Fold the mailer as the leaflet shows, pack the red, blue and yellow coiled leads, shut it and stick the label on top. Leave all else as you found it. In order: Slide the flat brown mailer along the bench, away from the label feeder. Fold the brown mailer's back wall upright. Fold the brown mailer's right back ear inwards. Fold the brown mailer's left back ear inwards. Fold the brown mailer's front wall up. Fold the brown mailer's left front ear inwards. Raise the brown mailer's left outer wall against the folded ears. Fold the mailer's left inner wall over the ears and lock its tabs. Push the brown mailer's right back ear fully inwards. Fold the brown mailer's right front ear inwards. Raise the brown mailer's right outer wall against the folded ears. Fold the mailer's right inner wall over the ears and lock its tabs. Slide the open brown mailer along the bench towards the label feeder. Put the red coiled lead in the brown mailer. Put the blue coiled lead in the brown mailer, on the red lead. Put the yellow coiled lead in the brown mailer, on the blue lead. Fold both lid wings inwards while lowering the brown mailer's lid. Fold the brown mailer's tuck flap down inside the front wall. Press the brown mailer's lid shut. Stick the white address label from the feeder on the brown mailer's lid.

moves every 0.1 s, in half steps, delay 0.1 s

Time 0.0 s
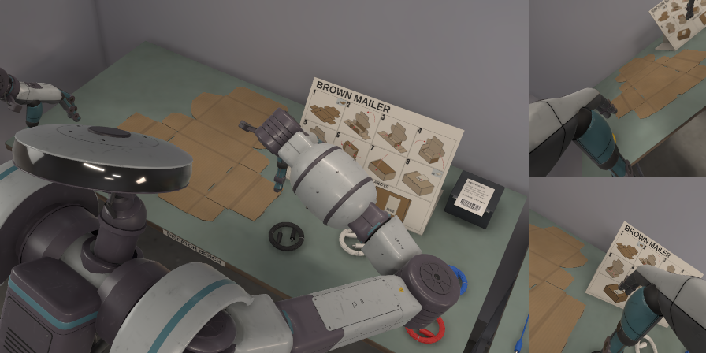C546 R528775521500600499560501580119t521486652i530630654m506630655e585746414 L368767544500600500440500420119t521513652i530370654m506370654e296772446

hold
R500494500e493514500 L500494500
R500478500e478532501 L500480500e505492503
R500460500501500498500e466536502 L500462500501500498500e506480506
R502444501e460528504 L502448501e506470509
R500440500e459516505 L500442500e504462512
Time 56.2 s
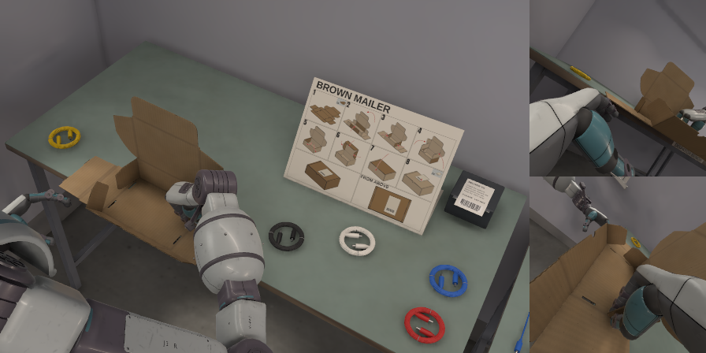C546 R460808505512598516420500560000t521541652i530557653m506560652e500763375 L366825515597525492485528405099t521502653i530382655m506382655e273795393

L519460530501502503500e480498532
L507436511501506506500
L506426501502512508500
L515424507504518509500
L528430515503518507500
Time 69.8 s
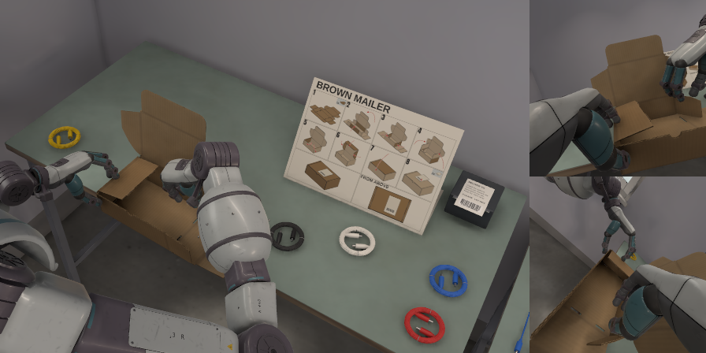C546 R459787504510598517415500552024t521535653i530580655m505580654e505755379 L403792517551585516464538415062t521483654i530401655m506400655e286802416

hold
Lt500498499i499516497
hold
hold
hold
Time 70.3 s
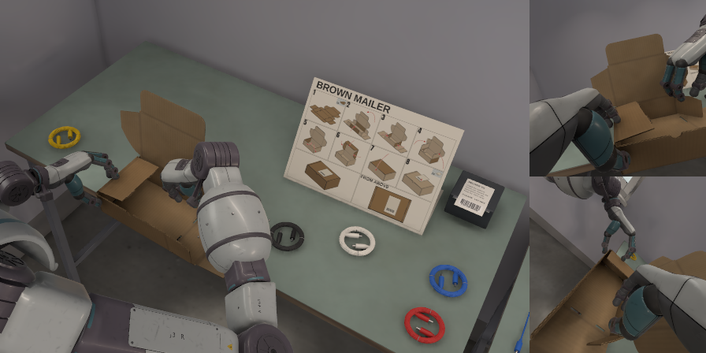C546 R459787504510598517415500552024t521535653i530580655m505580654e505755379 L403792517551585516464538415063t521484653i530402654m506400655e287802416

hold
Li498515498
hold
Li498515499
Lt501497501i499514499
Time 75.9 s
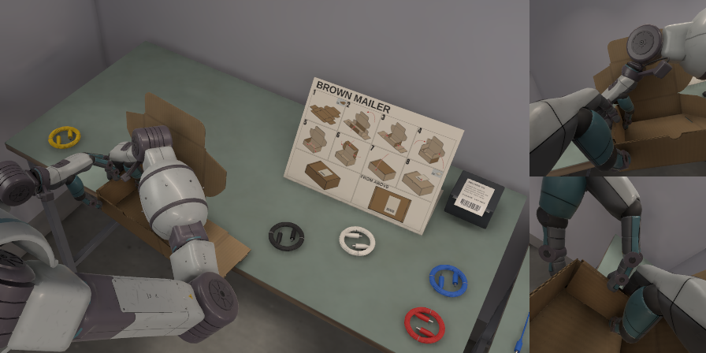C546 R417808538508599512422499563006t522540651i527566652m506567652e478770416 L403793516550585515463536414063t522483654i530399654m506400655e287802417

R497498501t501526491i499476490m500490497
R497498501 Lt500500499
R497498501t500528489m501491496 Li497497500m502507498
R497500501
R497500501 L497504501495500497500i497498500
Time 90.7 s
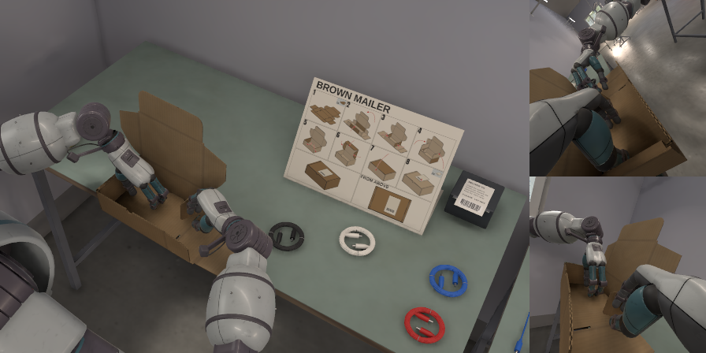C546 R466802500456582537476450583016t522540653i530576654m506578655e487775349 L426807523509599511413502550056t521480653i530404654m506404654e297773499

R517526454m500498500
R507526481
R500522500
Li500499500
Lt503499500
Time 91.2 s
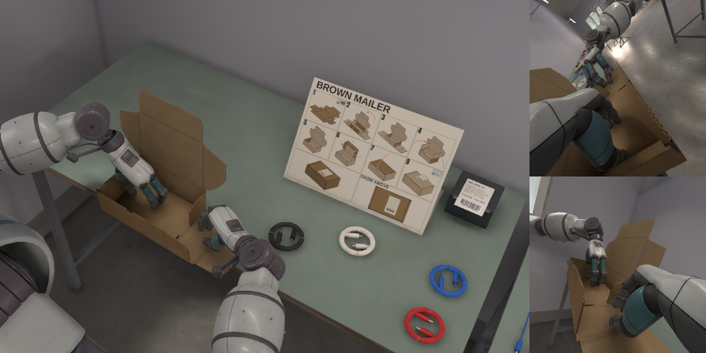C546 R472806491455582536476450583015t522540653i530576654m506576655e486774342 L426807523510599511413503550056t521480653i530404655m506404654e297773499

R502500501t499499500
R498474496 Li500499500
R493444489
R481432470e526462457
R470442449e520458437
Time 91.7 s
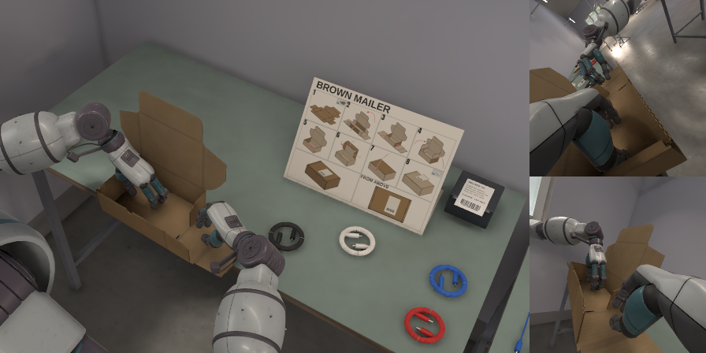C546 R471801490456582536475450583015t521540653i530576654m506576655e488772340 L426807523509599511413503550056t521481653i530404655m506404654e297773499

R463450435e513458426
R463454437e511458429
R474470458
hold
hold
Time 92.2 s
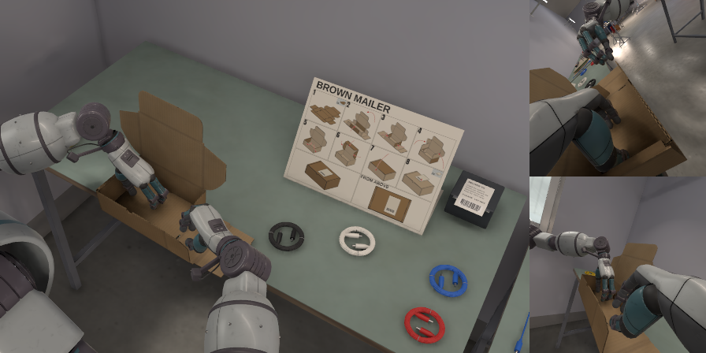C546 R463788476456582536476450583015t521540653i530576654m506576655e493762325 L426807523510599511413503550056t521480653i530404654m506404654e297773499

R502502504 Lt503498501
hold
R490498486
R462496458
R440500430 Lt503499500
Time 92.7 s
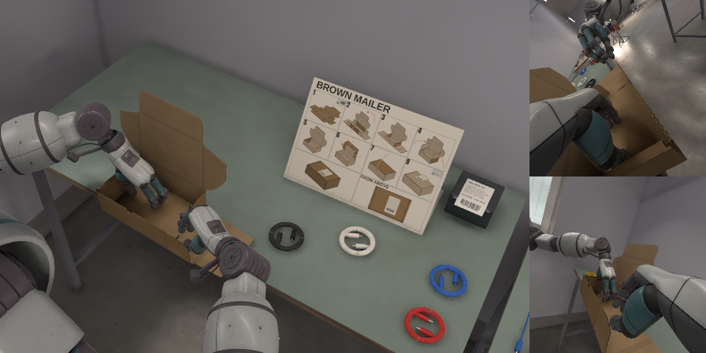C546 R462788475456582536476450583015t521540653i530576654m506576655e492761324 L426807523509599511413502550056t521480654i530404655m506404654e297773499

R433512419
R448538435
R473576467
R499590502
R515570526499500502500
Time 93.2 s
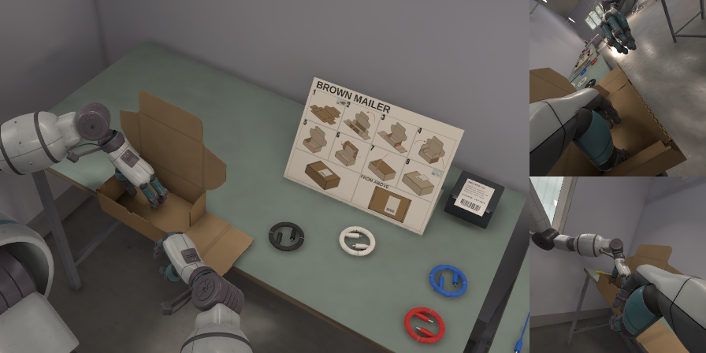C546 R450797460456582536476450583015t521540653i530576654m506576655e486758308 L426807523509599512413502550056t521480653i530404655m506404654e297773499

R530534539
R539512547
R546502554 Lt503499500
R545498561 Li499500501
R533496568
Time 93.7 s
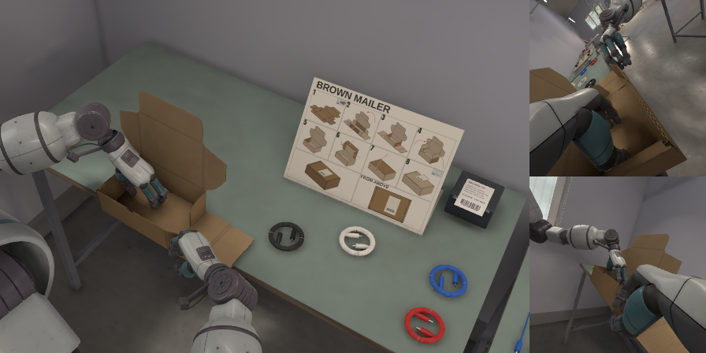C546 R457803470455582536476450583015t521540653i530576654m506575655e484766317 L426807523509599511413502550056t521480653i530404655m506404654e297773499

R519494575e516520569
R501496578e512520571
R484498575m500501500 Li500499500
R463500567m500502500
R445500551m500501500
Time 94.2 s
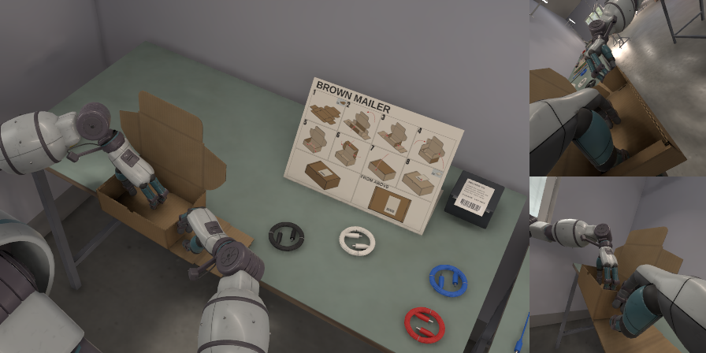C546 R459802488455582536476450583014t521540653i529575654m506575655e487772335 L426807523510599511414503550056t521481653i530404655m506404654e297773499

R434502535 Li500499500
R434502520
R449502513
R472502507i501501501
R510502499
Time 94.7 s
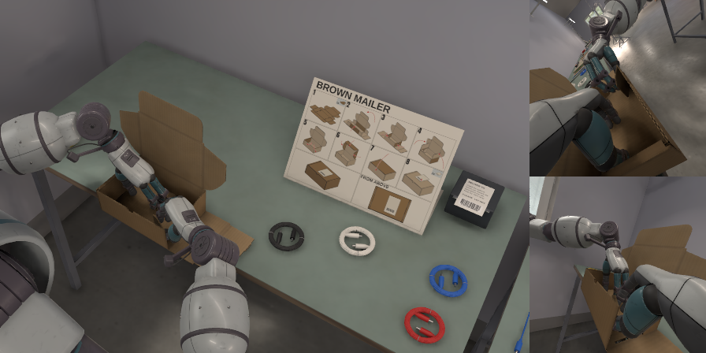C546 R445802494456582536476450583016t519540653i529576654m506576655e484777342 L426807523509599511413503550056t521480653i530404655m506404654e297773499

R557502488t503501500
R593502468
R605500445i499499499
R582502440
R544502463
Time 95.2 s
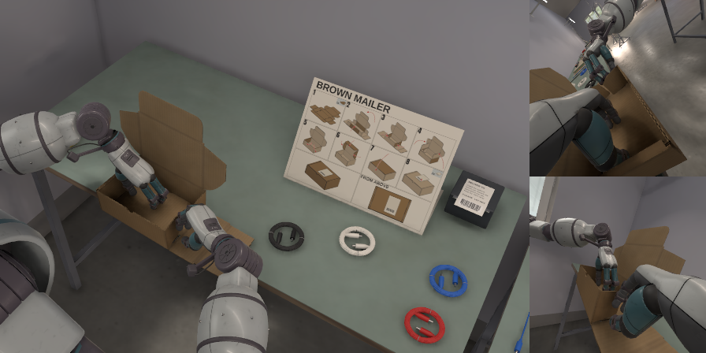C546 R459802488455582536476450583015t521540653i530576655m506576655e487772336 L426807523509599511413502550056t521480653i530404655m506404654e297773499

hold
hold
Lt504498500
hold
R503504502
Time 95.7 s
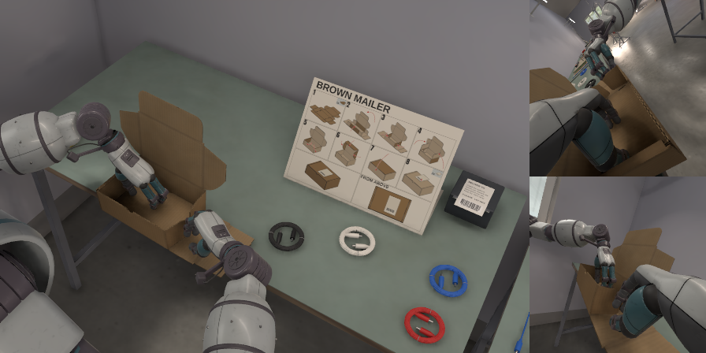C546 R464802484455582536476450583015t521540653i529575654m506576655e487770332 L426807523509599511413503550056t521480653i530404655m506404654e297773499

R503506502
hold
Lt504498501
hold
hold
Re493508500
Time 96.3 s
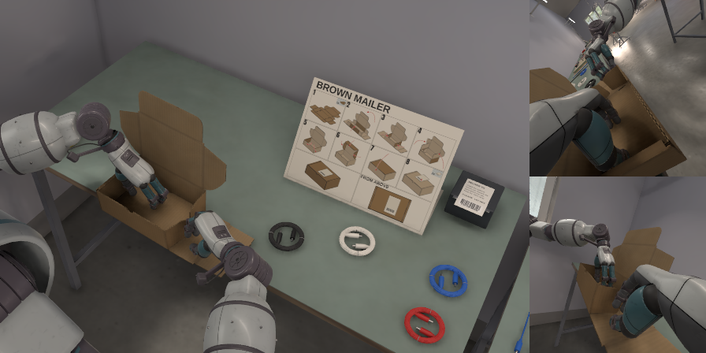C546 R464803484455582536476450583015t522540653i529575654m506576655e487770332 L426807523509599511413502550056t521480653i530404655m506404654e297772499

Re473526502
R499502502e452544506
Re442550511
R501502503e439550514 Lt503499500
Re437550518
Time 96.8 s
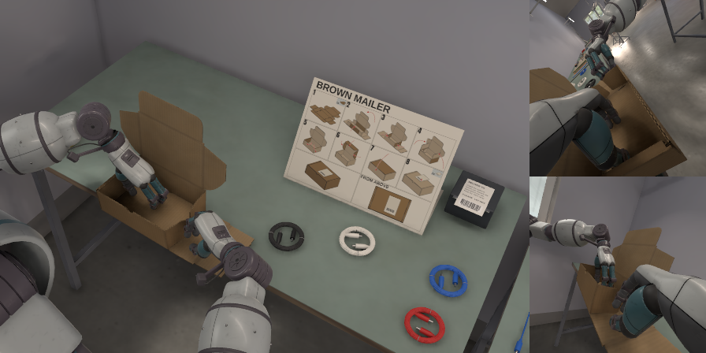C546 R464803483455582536476450583015t522540653i529575654m506576655e479778333 L426807523509599512413502550056t521480654i530404655m506404654e297772499

Re435550521
Re436548524 Li501500500
Re434544527 Lt503499500
Re433542532
R502502501e432540533 Li500501500
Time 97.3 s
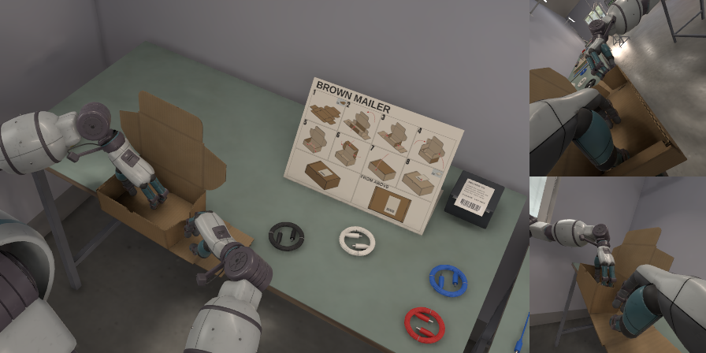C546 R464803484455582537476450583015t522540653i529575654m506576655e463790339 L426807523509599512413502550056t522480653i530404654m506404654e297773499

Re433538536
Re452526529
hold
Li499501500
Lt503499500
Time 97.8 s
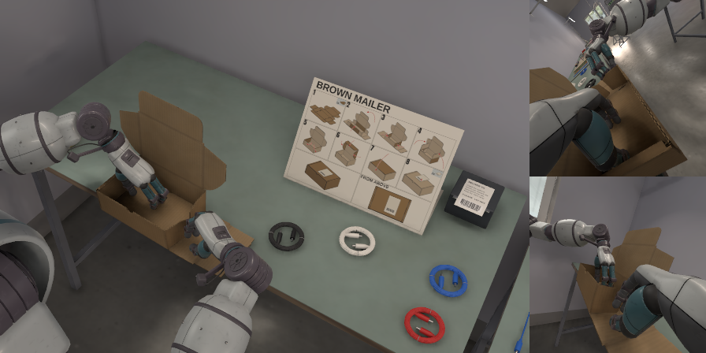C546 R464803484455582537476450583015t522540653i529575654m506576655e450797346 L426807524509599512413502550056t522480653i530404654m506404654e297773499

Li499501501
hold
R500502500499502502500t500498500i500503500m500502500
R499494476502508513500t500494500i500506500m500505500
R497484449504516524500t500491500i500509500m500508500 Lt503498500
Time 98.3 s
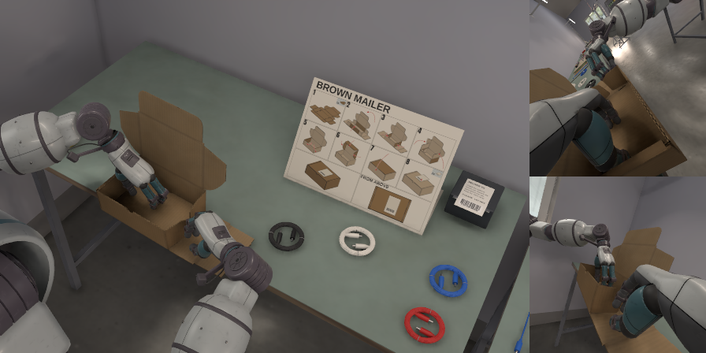C546 R464803483455582536476450583016t522540653i529576654m506577655e450797346 L426807523510599511414503550056t521481653i530404655m506404654e297773499

R495476429506520532500t500489500i500510500m500510500
R493476428504522535500t500489500i500511500m500511500
R492490434506522536500t500489500i500511500m500511500
R494508442507522535500t500489500i500511500m500511500e402508454 Li500499500
R493530451510520534500t500492500e395508468
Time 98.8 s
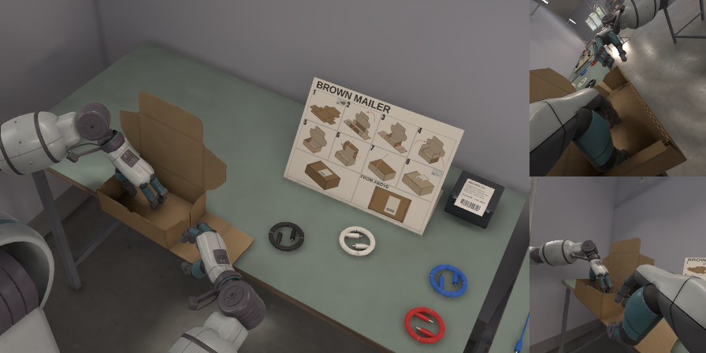C546 R462797468444567548503444583046t521525653i529592654m506592655e435798331 L426807523510599511414503550056t521481653i529404655m506404654e297773499

R493542458511520535500e412500467
R493552463511520535500e439488451 Li501500500
R492554464511520535500e455482444
R490554475508522533500e455486456 Lt503498500
R486552492502526532500e457486464
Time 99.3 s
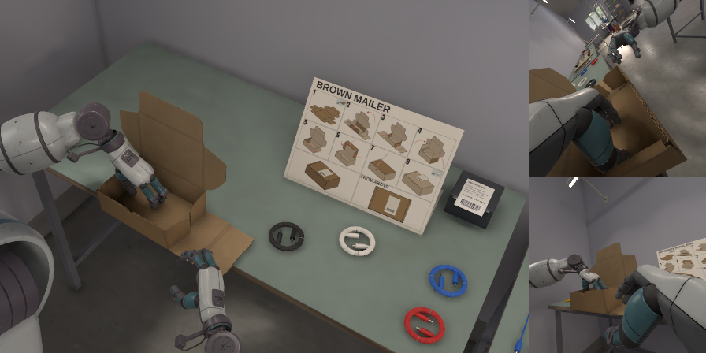C546 R460805458437544564534442574061t521517653i529599654m506599655e416797320 L426807523509599511413503550056t521480653i530404655m506404654e297773499

R485550502497526531500e465484465 Lt503497500
R483550504496528530500e473484464
R483552504496528530500e453490481
R481552505496528530500e429498501
R481546507498528529500e415502516 Lt503497501
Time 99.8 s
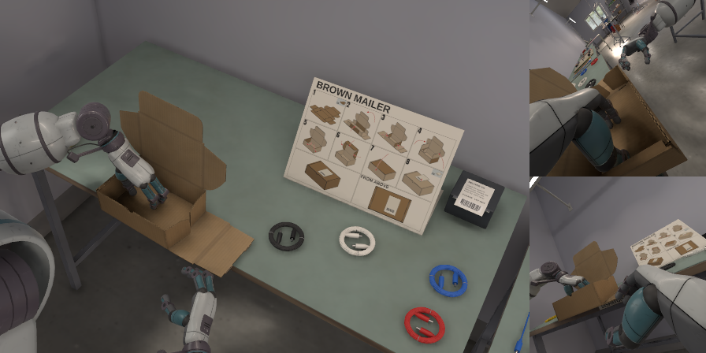C546 R456817457443528577564456563061t521517653i529599654m506599655e406794312 L426807523509599511413503550056t521480653i530404654m506404654e297773499

R483546508497528528500e417502520
R497534524498522522500e449506530 Li499500500
R513520543499514516500e487514537
R522498551e518516532
R519480545500502504500
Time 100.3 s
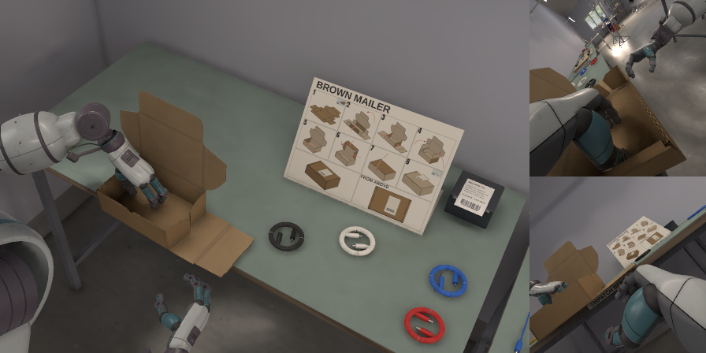C546 R455826462454518587583473549061t521517653i529599654m506599655e392795318 L426807523509599512413502550055t521479654i530403655m506404654e297772499

R514450530504496498500 Lt503499500
R505434515510492492500
R502428513510486487500
R496432521505478484500
R500438535497474482500i501501501e626494479
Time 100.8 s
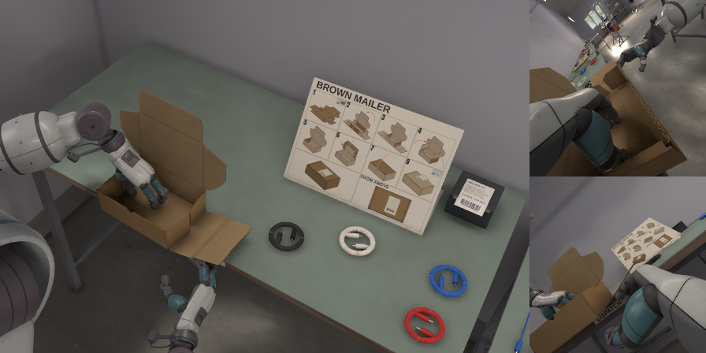C546 R457816468452515587581470550061t521517653i529599654m506599655e399797320 L426807523509599512413502550056t522480654i529404654m506404654e297773499

R499446547490472478500e655486481 Li501501501
R498454553486480473500e648482493 Lt502499500
R491458556487490468500i501502500e622480500
R485462543490502470500i501502500e592476491
R485464528494512475500e562478484
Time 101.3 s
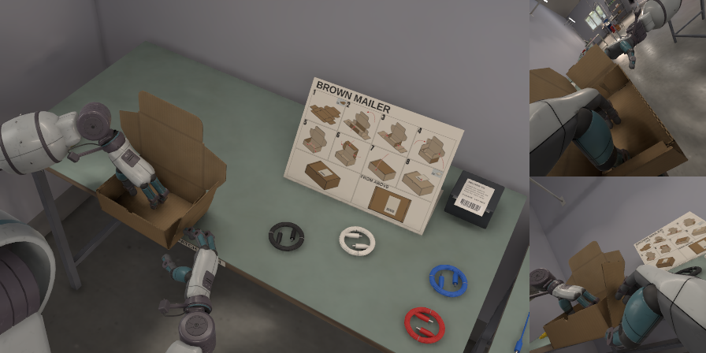C546 R456802479441533574562459567061t521517653i530598655m506599655e431794317 L427807523509599511413502550056t522481653i530405655m506404654e297773499

R486466515496516479500e525486482
R484470511494516482500e475506499
R486478510492514486500e433522513
R486488510488514488500e402534526 Li500500499
R489492510485514491500e383536541
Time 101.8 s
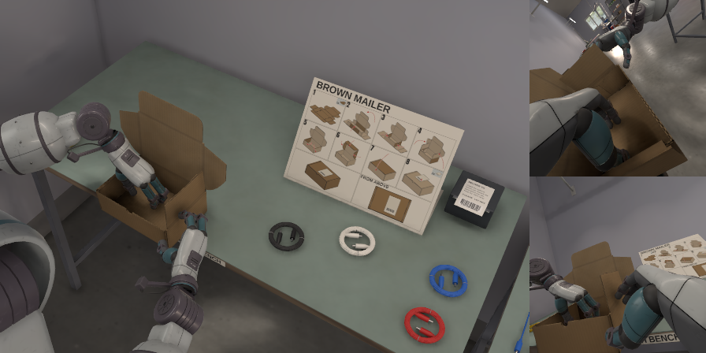C546 R453794483457546578561451563062t521517653i530600655m506599655e433792316 L426807523510599511413503550056t522480653i530405655m506404654e297773499

R485494512477518491500e368538557
R483494516470520488500e369532572 Lt502499500i501500500
R483498516465520485500i500500499e379528583
R488498516463516484500e399520588 Li501500501
R488504516462510481500i500499500
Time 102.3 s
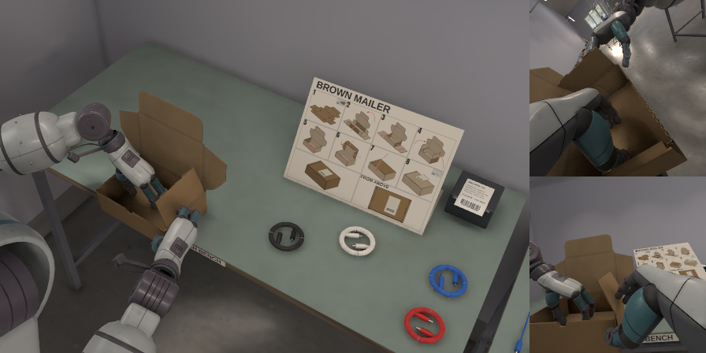C546 R450792485473564572566457562062t521517653i530600655m506599655e403800329 L426807524509599512413502550056t522480653i530404654m506404654e297773499

R487510518464504478500i500497500e480512558
R489520514464500478500e529510532
R491524511469498481500e554510515
R496520507479496489500i500496501
R500518504i499495501
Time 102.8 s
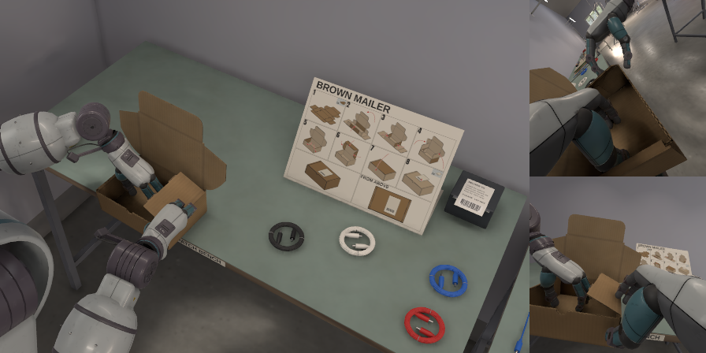C546 R448793487489582556564463568063t521517653i530602654m506599655e399803341 L426807524509599511413503549056t522480653i530404655m506404654e297772499

hold
Ri499494500
Ri499494500 Lm500499500
Ri498493500 L501488503t501502500i501497500m500497500
L504444505t501503500i501496500m500497500
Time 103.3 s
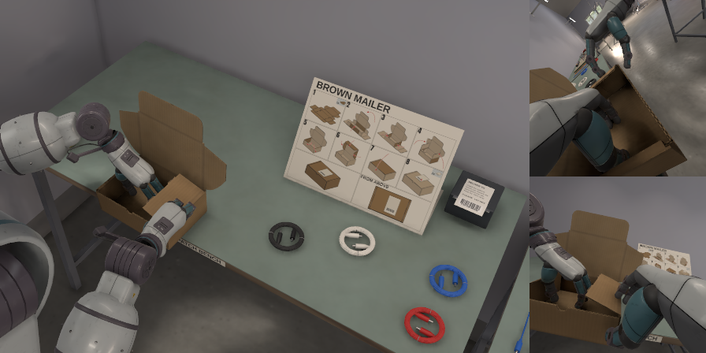C546 R448793487492585552561463570063t521517653i531601655m506599655e402803341 L426807523510599512413503549056t521480653i530404655m506404654e297773499

Ri498493500 L514400508
Ri498493500 L524382507t499502500i499499500
L527386502499494502500m500499500
Ri499493499 L528386496499486502500
L544412482499486502500
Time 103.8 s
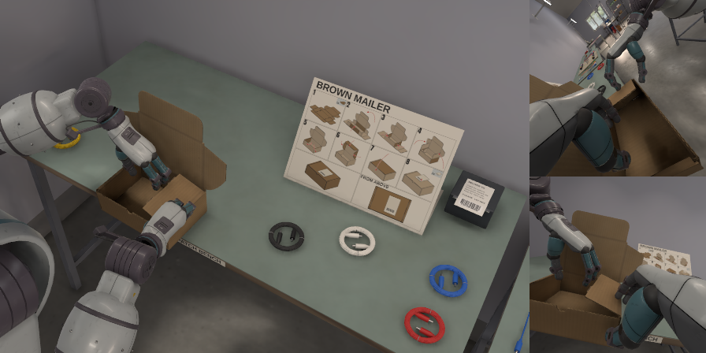C546 R448793487492585552561463570062t521517653i530600655m506599655e402804342 L430786524509599512413502549062t522483653i530400655m506401654e302767506

L570448463500492500500
Ri499492500 L594480447
L603488444
Ri498492500 L606492446
L605498452
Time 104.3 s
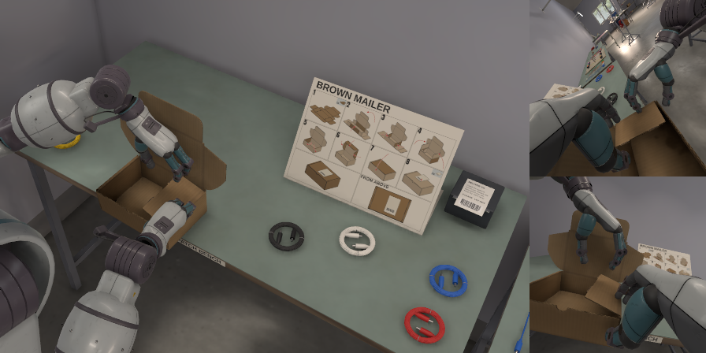C546 R448793487492585552561463570062t521517653i530600655m506599655e402804342 L447772515508599512410502543062t522483653i530400655m506401654e320764510

Ri498492499 L578520468
L540544489
Ri499491499 L505564508
L492564514
L489562514
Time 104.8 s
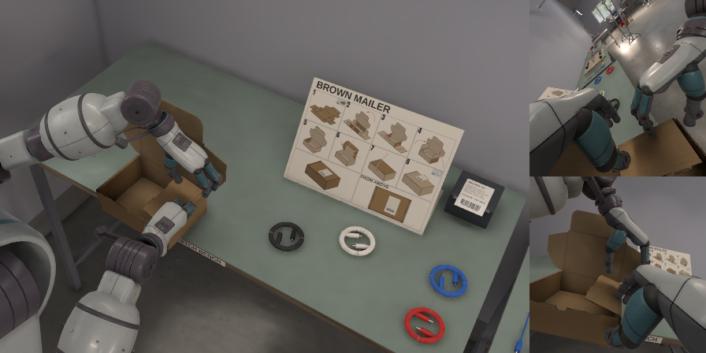C546 R449793487492585552561463570062t521517653i530600654m506599655e402804342 L463777508507599512410501543062t522483653i530400655m506401654e334766507

L490556513
L495562509
L498576503
L504586498
R497512501 L507588497
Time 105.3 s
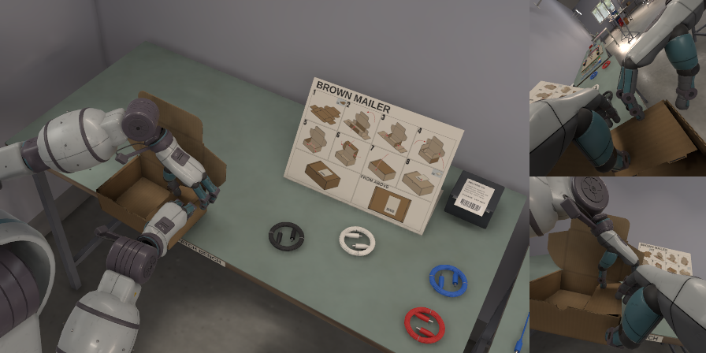C546 R448794487492585551561464570062t521517653i530599654m506599655e402804342 L461794511508599512410502543062t521483653i530400655m506401654e329771503

Ri499492500 L507568497
hold
L501506498
Lt501499501
hold
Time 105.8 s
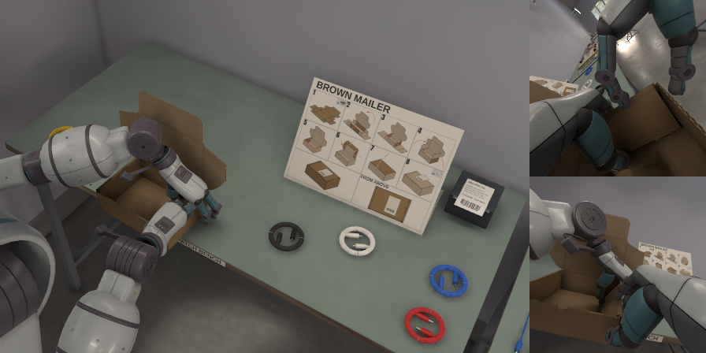C546 R448794487492585551562464570061t521517653i530598655m506599655e402804342 L461806511508599512410502543063t521484653i530400655m506401654e328775499

Lt501499500i500502500m500502500
Ri499493499 Li500505500m500505500
Lt501500500
Li500505500m500505500
Li500505500m500505500
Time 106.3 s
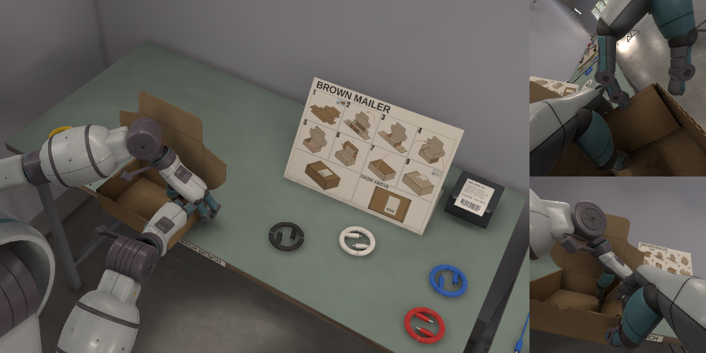C546 R448794487492585551562464570061t521517653i529599655m506599655e402804342 L461806510508599512410502543060t521484653i530404655m506405654e328775499

Li500505500m500505500
Ri500494499 Lt500499500i500505500m500505500
Li500505500m500505500
Li500505500m500505500
Li500505500m500505500
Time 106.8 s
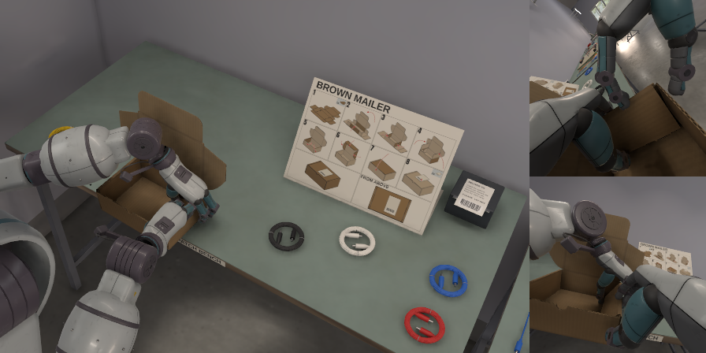C546 R448794487492586551562464570062t521517653i530599654m506599655e402804342 L461806510508599512410502543052t521485653i529413655m506413654e328775499

Li500505500m500505500
Ri499494500 Li500505500m500499500
Li500505500m500499500
Lt501495500i500501500m500502500
Lt502480498i500510497m500507498
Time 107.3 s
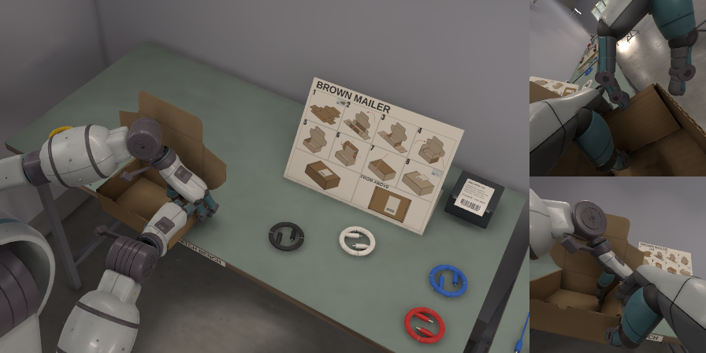C546 R448794487491586551562464570062t521517653i530599655m506599655e402804342 L462806510508599512410502543048t521485653i529419655m506415655e328775499

Lt503466493i500519493m500512496
Lt503461490i500525491m501514495
L502500501t501474492i500521491
Ri499495500 L503500499t502471491i499526490m500512496
L503500499i499526490m500513496
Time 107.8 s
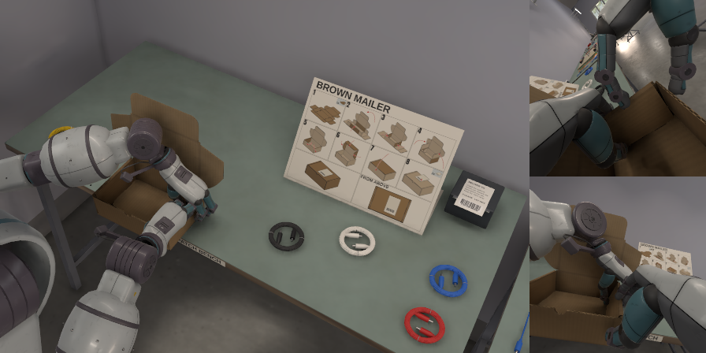C546 R448794487492585551562464570061t521517653i530598655m506599655e402804342 L462807510508599512410502543023t523468652i530426653m507423653e328775499

Ri499495500 L503500499t502470490i500526490
L503500499t502469490
hold
Ri499496500 L502502497
hold
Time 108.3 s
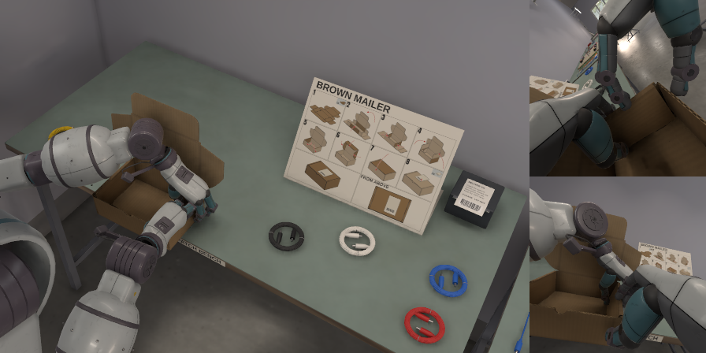C546 R448794487492585551562464570061t521517653i530598655m506599655e402804342 L462807510508599512409502542022t523469652i534428654m506426653e328775499

L502502497
R501510503498498503500 L504502498
R505504508502498508500e539500494
R508496510503498511500e566500492 L504502498
R506488509498498503500i500498500e568500500 L504500498
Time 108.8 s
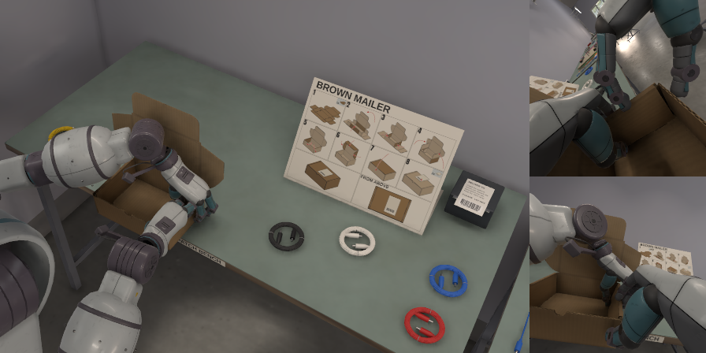C546 R449793488489584553562464569060t521517653i529595655m506599655e404804341 L463807510507599512409502542016t523466652i533431653m506428653e329775499

R504486505491498495500i500501500e549500509 L502498497t501470490i496524490m500513496
Ri501503500e527500510
R498496499i501504500 Li498522491m501511497
R498502499498500499500 Lt503470489i501523490m501511496
Ri500502500
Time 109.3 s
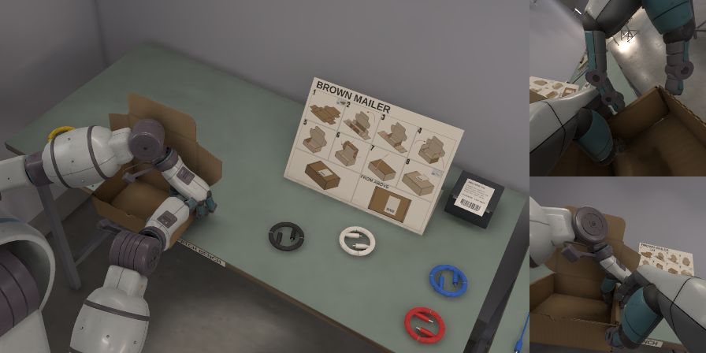C546 R449791488490586550561466571061t521516653i530597655m506599655e414804342 L463807509508599512410502543004t521460651i528437652m506435652e329775499

R500502500
L500502500
Ri500501500 Lt503468487i499522489
hold
hold
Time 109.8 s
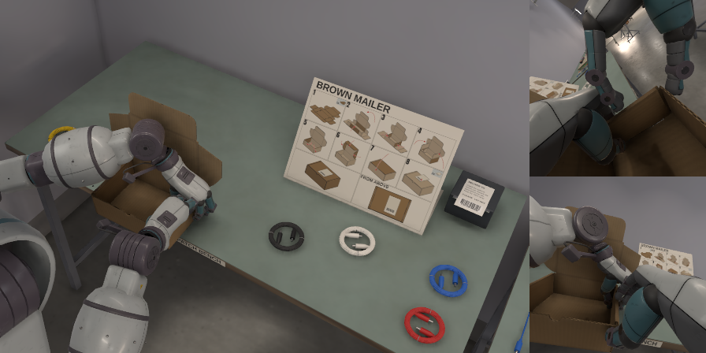C546 R450791488491586550561465571062t521516653i530599655m506599655e414804342 L463807509508599512410502543003t521461652i530438653m506436652e329775499

hold
hold
R498500499
R498498499
hold
hold
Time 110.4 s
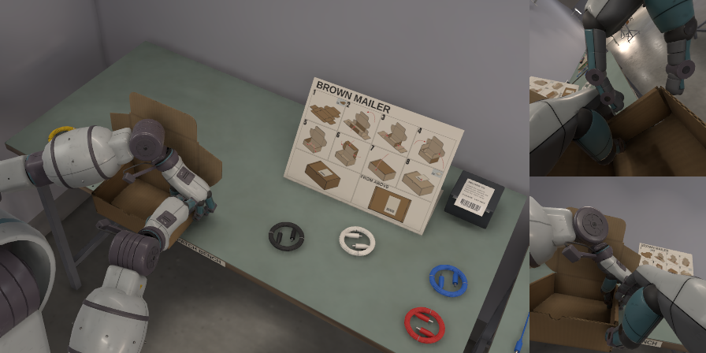C546 R449791488491586550561465571062t521517653i530599655m506599655e414804342 L463807509508599512410502543004t521461652i530438653m506436652e329775499

hold
R500506500500492500500e536494484 L500502500t503470489i498519491
R498510499500488500500e565488474 L500504500t502477493i499514494m501507497
R501516498500490500500 L500506500t501483496i498510496m500505498
R500520500 L500508500t499489497i498506497m500503498
R498522503 L500508500t499491498i499504498m500502499
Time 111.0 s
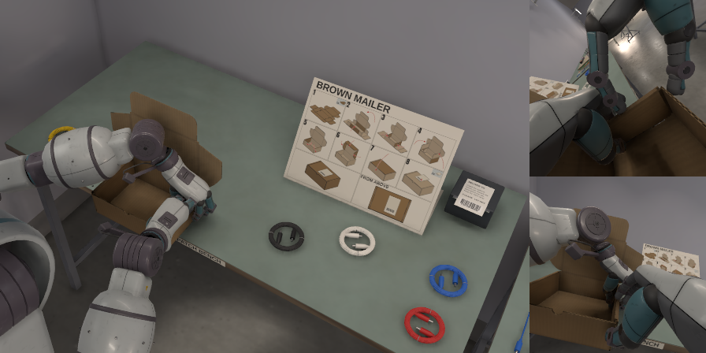C546 R449792488488586549557465574062t521517653i530599655m506599655e422802338 L463807509508599512410502543004t522462652i531439653m506436653e329775499

R497522505 Lt500493498i500502499m500501499
R498528508 Lt500494499i500502500m500501500
R498532511 Lt500495499i500501500m500500501
R498532511i499498500 Lt500496499i500502499
R498532511492498505500 Lt501496499
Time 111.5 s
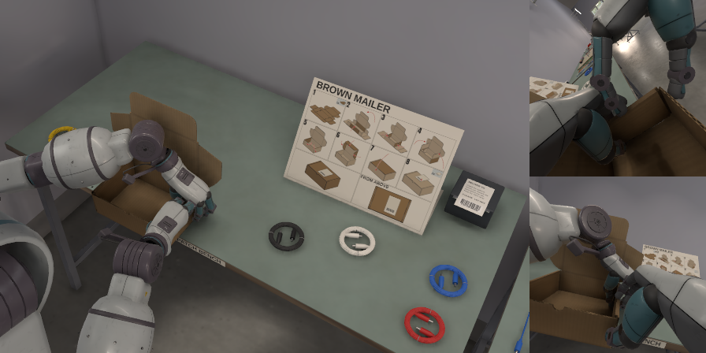C546 R449794488489585552557462573063t521517653i530601654m506599655e420802336 L463807509508599512410502543007t520463653i530438654m506435653e329775498

Ri499497501 Lt502497499
Ri499496501 Lt502497500
Li500501500
Ri500495501
Lt502495500i500503500m500502500
